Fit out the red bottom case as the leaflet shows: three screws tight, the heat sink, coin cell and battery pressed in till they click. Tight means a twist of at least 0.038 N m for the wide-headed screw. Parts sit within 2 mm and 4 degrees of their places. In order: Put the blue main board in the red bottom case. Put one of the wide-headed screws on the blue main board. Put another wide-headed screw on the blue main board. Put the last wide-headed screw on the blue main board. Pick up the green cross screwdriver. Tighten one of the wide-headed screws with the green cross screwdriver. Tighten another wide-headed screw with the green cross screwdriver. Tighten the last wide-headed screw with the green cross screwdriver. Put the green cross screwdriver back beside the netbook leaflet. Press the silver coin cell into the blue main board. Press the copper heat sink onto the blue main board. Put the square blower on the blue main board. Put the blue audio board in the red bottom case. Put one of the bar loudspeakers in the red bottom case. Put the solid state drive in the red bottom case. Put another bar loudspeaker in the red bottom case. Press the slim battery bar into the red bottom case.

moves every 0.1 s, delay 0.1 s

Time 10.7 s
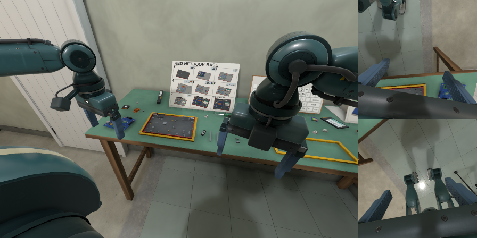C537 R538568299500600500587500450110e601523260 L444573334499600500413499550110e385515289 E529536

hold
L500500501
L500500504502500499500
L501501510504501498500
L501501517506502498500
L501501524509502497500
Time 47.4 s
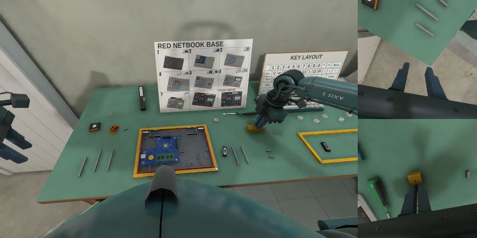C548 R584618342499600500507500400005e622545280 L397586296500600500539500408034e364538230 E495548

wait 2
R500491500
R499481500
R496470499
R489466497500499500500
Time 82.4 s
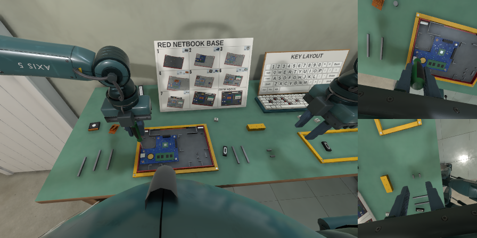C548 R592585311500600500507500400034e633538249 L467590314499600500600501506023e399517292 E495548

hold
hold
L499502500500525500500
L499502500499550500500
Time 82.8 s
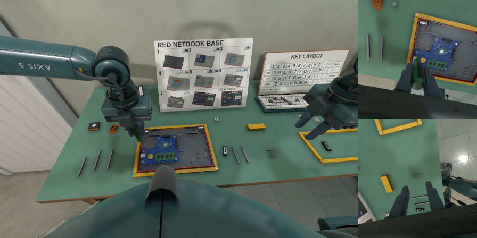C548 R592585311500600500507500400034e633538249 L467590315499600500600501501023e399517292 E495548

L499502500499559500500e496506500
L499502500500560500500
L499502500500561500500
L499502500500561500500
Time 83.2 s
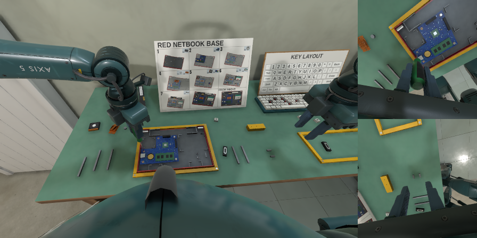C548 R592585311500600500507500400034e633538249 L467590315499600500565501424023e398519292 E495548

L499502501500561500500e498505500
L499502501500557500500
L499502501500536500500
hold
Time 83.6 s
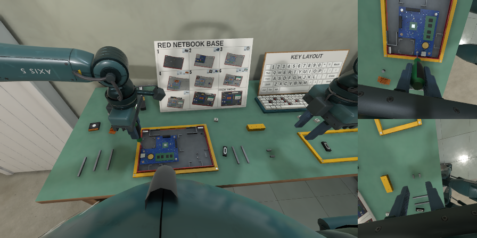C548 R592585311500600500507500400034e633538249 L466590315500600500488500401023e397522293 E495548

L500502500500503500500
hold
hold
L500502500500525500500
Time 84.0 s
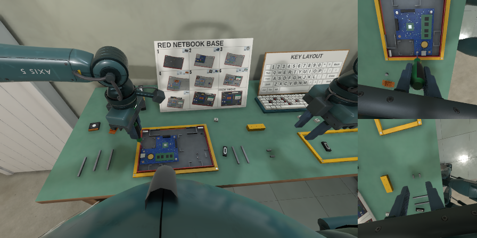C548 R592585311500600500507500400034e633538249 L466590315500600500483500401023e396523292 E495548

L500502500500550500500
L500502500500559500500e501504501
L500502501500560500500
L500502501500561501500
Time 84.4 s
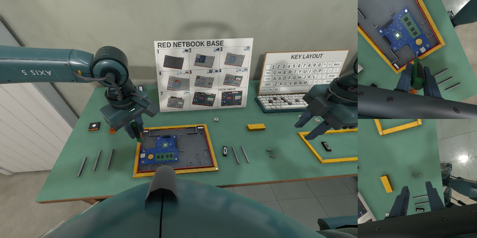C548 R592585311500600500507500400034e633538249 L466590315500600500424500434023e396524293 E495548

L500502501499561501500
L500502501499561500500e501502501
L500501500500557500500
L500499500500536500500
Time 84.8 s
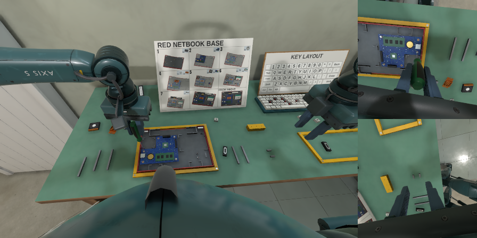C548 R592585311500600500507500400034e633538249 L466590315500600500402500518023e396526293 E495548

L500497500500509500500
L500497500500477500500
L499498499500453500500
L499500499500442500500e501494499
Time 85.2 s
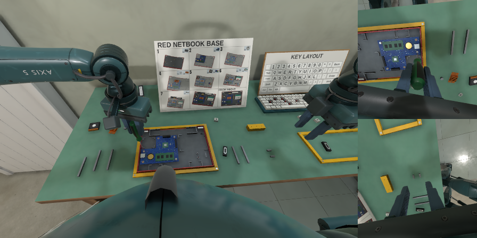C548 R592585311500600500507500400034e633538249 L466589315500600500401500514023e396526293 E495548

L499500500500440500500
L500500499500440500500
L500500499500440500500
L500500499501440500500e501493499
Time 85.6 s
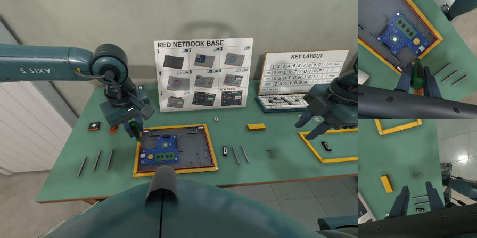C548 R592585311500600500507500400034e633538249 L466589315499600500427499432023e396524292 E495548

L500500499501440500500
L501500499500440500500
L501500499500440499500e501493499
L501499499500440499500
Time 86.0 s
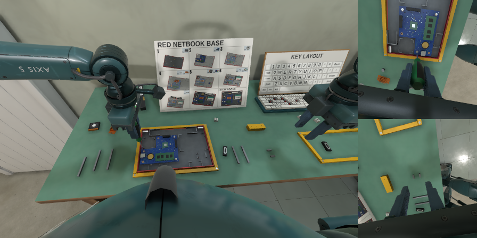C548 R592585311500600500507500400034e633538249 L466589315499600500508500400023e397521292 E495548

L501499499500440500500
L501500500500440500500
L501500501500440500500e504491500
L501500500500440500500
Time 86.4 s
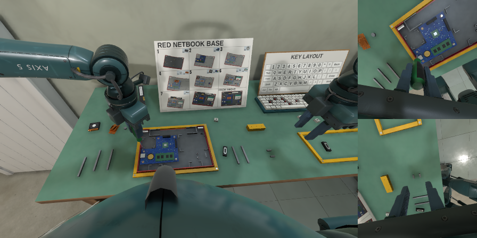C549 R592585311500600500507500400034e633538249 L467589314500600500583500444023e397519292 E495548

L501500500501440500500
L501500501501440500500
L501500501500440500500e506491500
L500500501500440500500
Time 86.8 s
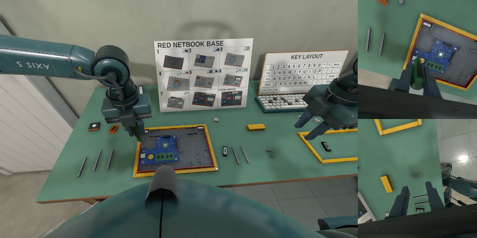C548 R592585311500600500507500400034e633538249 L467589315500600500596500529023e399516292 E495548

L500500501500440500500
L500500501500440500500
L500500501500444499500e504490498
L500499501500464500500
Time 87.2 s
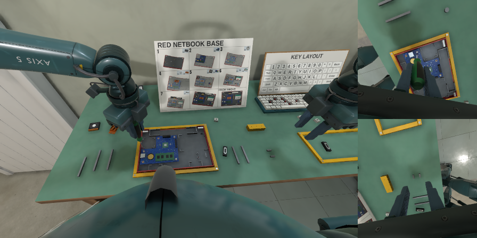C548 R592585311500600500507500400034e633538249 L467589315499600500538500593023e400512292 E495548

L500499500500487500500
hold
hold
L500503500
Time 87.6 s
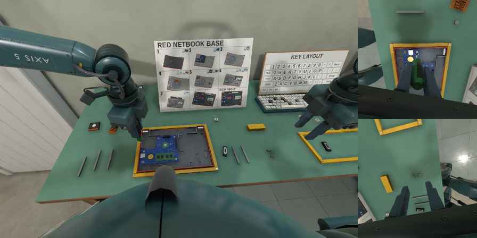C548 R592585311500600500507500400034e633538249 L467589315500600500517500599023e401510291 E495548

L500505500500504500500
L500504500500525500500
L500502499500548500500
L500502499500558500500
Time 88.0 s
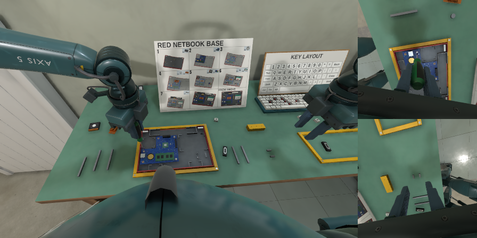C548 R592585311500600500507500400034e633538249 L467590315500600500541500591023e401511292 E495548

L499502499500560500500
L499502499500561499500e496508500
L499502499500561500500
L499502499500561500500
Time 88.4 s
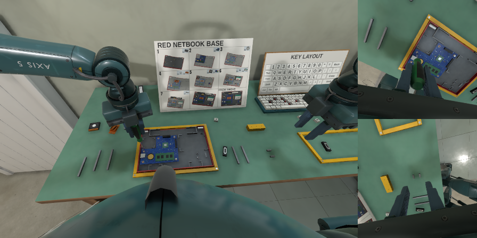C548 R592585311500600500507500400034e633538249 L467590315500600500597500526023e399515292 E495548

L499502499500561500500
L499502500500561500500e497506500
L499502500500561500500
L499502500500561500500
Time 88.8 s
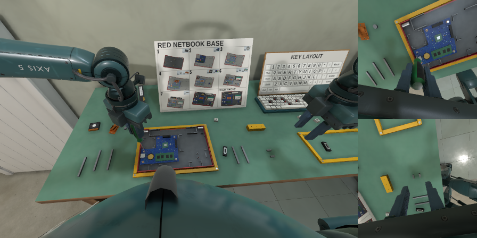C548 R592585311500600500507500400034e633538249 L467590315500600500580500440023e398518292 E495548

L498502500500561500500
L499502501500561500500e498505500
L499502501500561500500
L499502501500561500500
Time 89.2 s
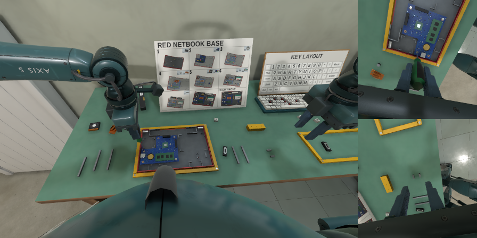C548 R592585311500600500507500400034e633538249 L466590315500600500503500400023e397521292 E495548

L499502501500561500500
L500502501500560500500e500504501
L500502501501560500500
L500502501501561500500
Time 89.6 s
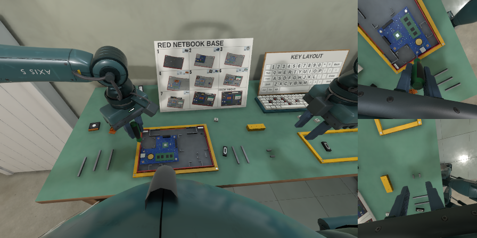C548 R592585311500600500507500400034e633538249 L466590315500600500424500435023e396523292 E495548

L501502501500561500500
L501502501500561500500e501502501
L501502501500557500500
L501499500500536500500
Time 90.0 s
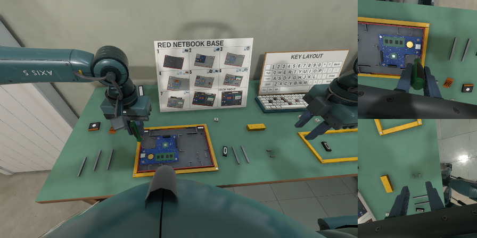C548 R592585311500600500507500400034e633538249 L466590315500600500402500518023e396525293 E495548

L500497500500509500500
L499497500500478500500
L499499500500453500500
L499500500500442500500
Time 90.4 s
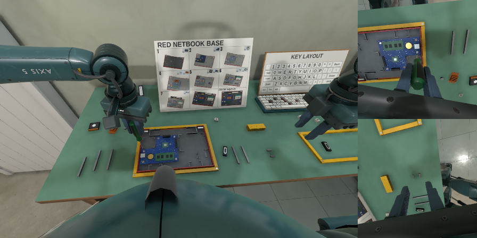C548 R592585311500600500507500400034e633538249 L466589315500600500401500514023e396525293 E495548

L499500499500440500500e501493499
L499500499500440500500
L500499499500440500500
L500500499500440500500e501494499
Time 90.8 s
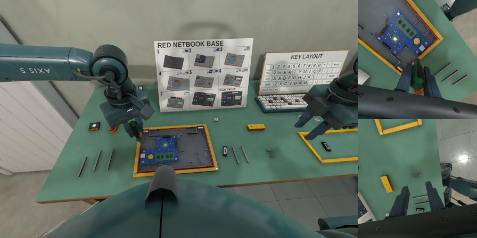C548 R592585311500600500507500400034e633538249 L466589315500600500427500432023e396523292 E495548

L500500499500440500500
L501500499500440499500
L501500499500440499500e502493499
L500500499500440500500
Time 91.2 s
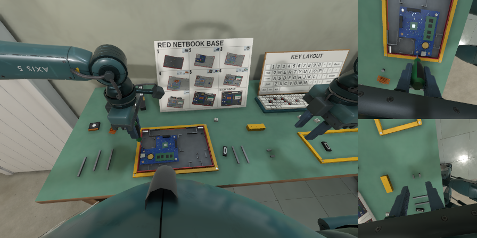C548 R592585311500600500507500400034e633538249 L466589315500600500508500400023e396521292 E495548

L501499499500440500500
L501500500500440500500
L501500500500440500500e504492500
L501500500500440500500
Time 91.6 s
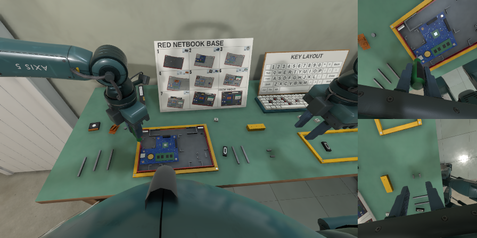C548 R592585311500600500507500400034e633538249 L466589315500600500583500444023e397518292 E495548

L501500500500440500500
L501500501500440500500e505491500
L501499501500440500500
L501499501500440500500
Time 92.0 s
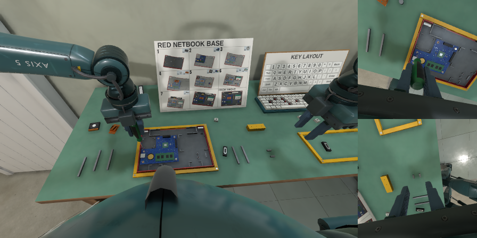C549 R592585311500600500507500400034e633538249 L467589315500600500596500529023e399515292 E495548

L501500501500440499500
L500500501500440499500e504490498
L499500501500444500500
L500499501500465500500
